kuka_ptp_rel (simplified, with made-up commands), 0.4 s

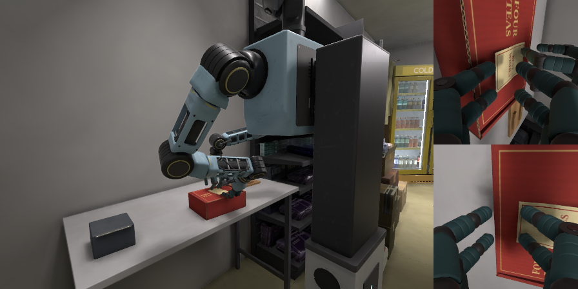R joints 61 14 -91 82 -131 75 75, 482 -6 96, 24 -1 -97, -97 1 -24, 30, tips 18 -23 131, 19 24 131, -19 23 131, -19 -23 131. L joints 37 19 -104 108 -22 -93 -78, 370 -1 104, 82 -1 -57, 57 0 82, 21, tips 18 19 132, 19 -19 131, -19 -19 131, -19 19 131. Torso joints 827. Base. Camera -292 536 398, 80 -59 -11, -60 -80 -3

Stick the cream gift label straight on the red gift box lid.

R: GRIP(31.4)
L: PTP_REL {A1 -2.18, A2 -0.57, A3 -2.23, A4 2.30, A5 -2.69, A6 -3.77, A7 0.53}
L: GRIP(21.4)
